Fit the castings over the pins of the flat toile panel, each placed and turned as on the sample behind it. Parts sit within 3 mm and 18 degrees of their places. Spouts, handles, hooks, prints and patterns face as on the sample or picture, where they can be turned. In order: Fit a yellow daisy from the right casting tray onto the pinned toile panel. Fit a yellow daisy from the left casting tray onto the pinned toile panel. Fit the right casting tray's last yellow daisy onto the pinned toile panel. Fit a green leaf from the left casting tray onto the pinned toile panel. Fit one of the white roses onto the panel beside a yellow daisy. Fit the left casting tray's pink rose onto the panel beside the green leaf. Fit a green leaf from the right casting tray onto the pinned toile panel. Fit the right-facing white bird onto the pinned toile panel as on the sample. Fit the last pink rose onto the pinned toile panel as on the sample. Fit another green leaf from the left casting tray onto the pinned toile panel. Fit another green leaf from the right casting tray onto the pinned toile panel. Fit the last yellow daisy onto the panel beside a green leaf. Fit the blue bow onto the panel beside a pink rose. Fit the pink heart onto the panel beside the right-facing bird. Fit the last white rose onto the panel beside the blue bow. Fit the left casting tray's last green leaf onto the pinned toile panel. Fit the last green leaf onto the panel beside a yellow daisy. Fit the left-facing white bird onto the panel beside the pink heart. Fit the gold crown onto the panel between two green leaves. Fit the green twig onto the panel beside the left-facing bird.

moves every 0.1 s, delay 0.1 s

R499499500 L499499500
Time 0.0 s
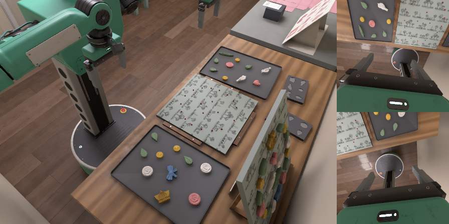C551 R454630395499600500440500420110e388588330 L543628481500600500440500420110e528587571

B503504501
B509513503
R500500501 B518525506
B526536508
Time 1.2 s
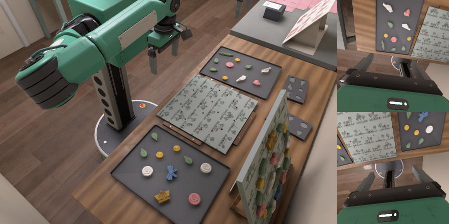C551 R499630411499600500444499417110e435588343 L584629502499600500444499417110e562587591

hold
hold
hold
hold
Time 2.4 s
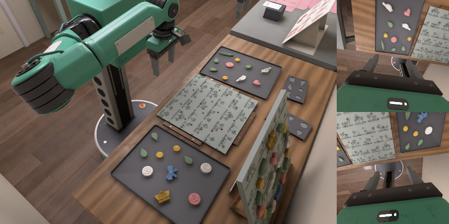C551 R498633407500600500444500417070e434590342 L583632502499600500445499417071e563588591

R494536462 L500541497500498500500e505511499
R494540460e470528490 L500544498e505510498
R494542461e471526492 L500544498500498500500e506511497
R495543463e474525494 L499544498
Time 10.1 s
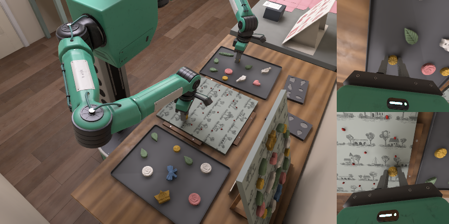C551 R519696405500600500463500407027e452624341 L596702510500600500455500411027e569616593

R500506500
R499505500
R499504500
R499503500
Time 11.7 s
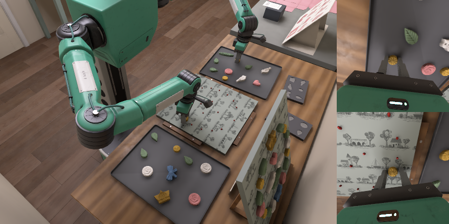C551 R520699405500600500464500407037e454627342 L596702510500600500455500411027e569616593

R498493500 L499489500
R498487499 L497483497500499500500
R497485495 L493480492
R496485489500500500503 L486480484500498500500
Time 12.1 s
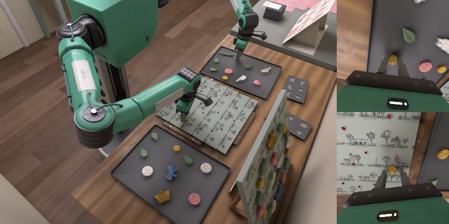C551 R519696405500600500464500407037e453625342 L596697509500600500456500410027e568615594

R494487481500501500500 L478483471500496500500
R492490476500502500500 L471487462500494500500e516487470
R491494472 L466492456500493500500
R491497471500502500500 L464495454500493500500
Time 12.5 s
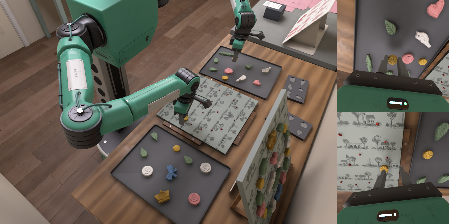C551 R517691397500600500462500407040e446623339 L586691496500600500462500408027e572612586

R492500470 L464497454500494500500
R492503470500502500500 L464499455499494500500e516492449
R491506471500502500500 L464500455499493500500e513492445
R491508472500502500500 L465502455499493500500e511496445
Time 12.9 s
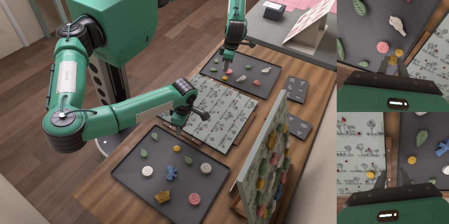C551 R515692384500600500460500408040e436623337 L571691476500600500471500404027e580608566

R491509472500502500500 L465506455500494500500e509501443
R493507474 L468508459499494501500e505503446
R493505479499501500500 L474507467499495500500
R495501486 L482503477499496500500
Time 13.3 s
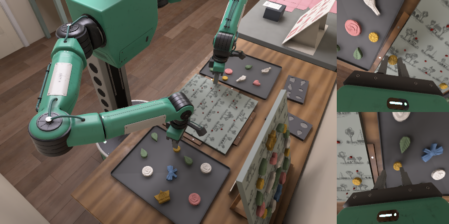C551 R512696372500600501458500409040e428624335 L558693457500600500481500402027e584607542

R497499493 L489501488
R499498497 L495500495
R500499500500501500500
R500499501
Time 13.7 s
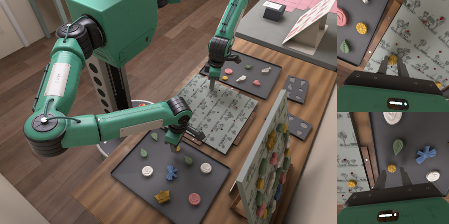C551 R511696368500600500457500410040e425624335 L554694452500600500483500401027e584608533

hold
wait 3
R500499502
hold
hold
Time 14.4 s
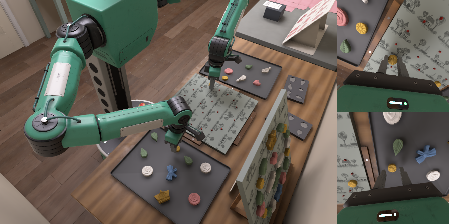C551 R511696369500600500457500410040e425624335 L554694452500600500483500401027e584608533

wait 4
R500504501 L500503503
R500509502 L500507505
R499511502 L500509504
R499510501 L500508502
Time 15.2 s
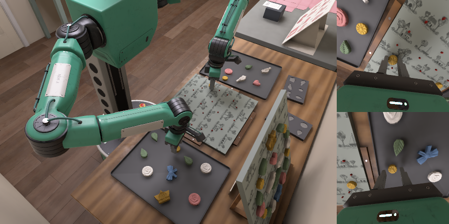C551 R511698369500600500457500410040e426625335 L554696453500600500483500401027e584609534

R499508501e502501500 L500506501
R500505501500500499461 L499504501
L499503501
R499500501 L499502501
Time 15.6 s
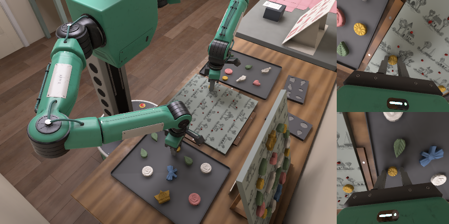C551 R511702369500600500457500410034e426626335 L554699453500600500483500401027e585610534

hold
L500501501
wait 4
L500499501
hold
hold
hold
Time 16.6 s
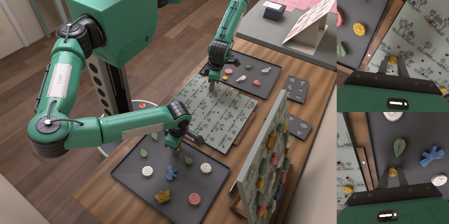C551 R511702369500600500457500410027e426626335 L554699453500600500483500401027e585611534

L499499501500500500510
hold
hold
hold
R500497501 L499498501
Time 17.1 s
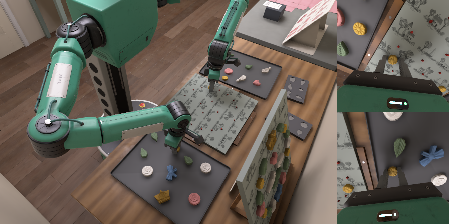C551 R511702369500600500457500410027e426626335 L554699453500600500483500401037e585611534

R500490501 L499493501
R502483502 L500488503
R507480505 L501485508500501500500
R515481511500499501500 L503485517
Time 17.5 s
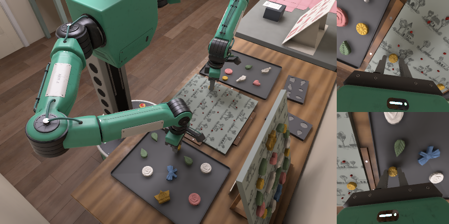C551 R511698369501600500457500410027e426625335 L554696454500600500483500402037e585609535

R528483517500498500500 L505488528500502500500
R537487523500498500500 L507491537500503500500
R542493526499498500500 L507496543500503500500e496498545
R544499527499498500500 L507501545500504500500e493500545
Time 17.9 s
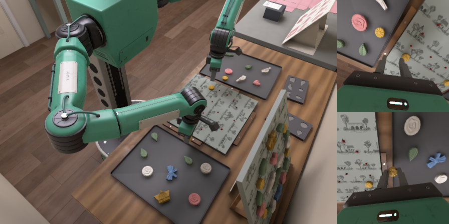C551 R524692377500600500459500409027e438623337 L557691466500600500479500402037e584607547

R543504526500498500500 L507507544500504500500
R539507523500498499500e544503518 L506509540501503500500
R532505519500498499500e534502516 L505507533501502500500
R523502513 L503504524500502500500
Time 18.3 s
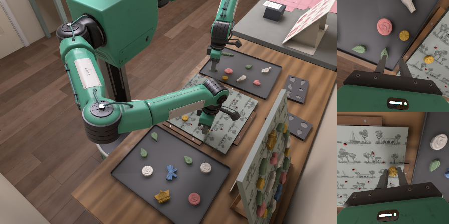C551 R542694387499600500462499408027e459624344 L559694484500600500474500403037e580609567

R512501507 L501501514
R505500503 L499500506
hold
hold
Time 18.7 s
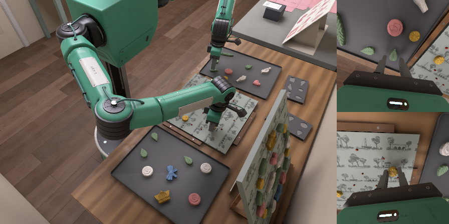C551 R548694391500600500462500407027e466624348 L560695489500600499473499404037e577611575

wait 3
R498499499
L499499499
hold
hold
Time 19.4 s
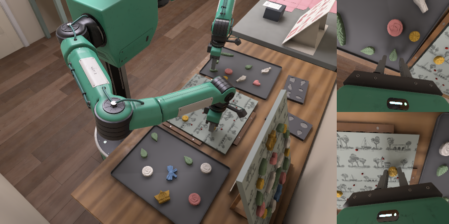C551 R547694390500600500462500407027e465624348 L560695489500600500473500404037e578611575

hold
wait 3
R499503500 L498504500
R500507500 L497510500
R500509500 L497513500
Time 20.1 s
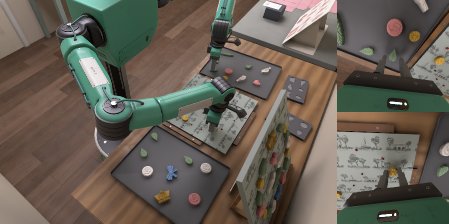C551 R547695390500600500462500407027e465625348 L560697489500600500473500404037e578611575

R499508500 L499511500
R498506500 L499508500
R498505500 L499505500500500499463
R498504500 L498503500
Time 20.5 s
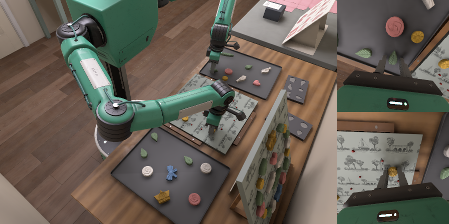C551 R548699390500600500462500407027e466626348 L560701489500600500473500404037e578613574

hold
hold
R499501500
hold
L499500500
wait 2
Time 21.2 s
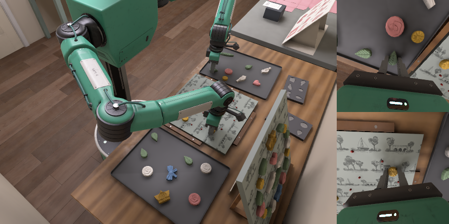C551 R548699390500600500462500407027e466627348 L560702489500600500473500404025e579614573

R499499500
hold
hold
hold
R499499500500500500510
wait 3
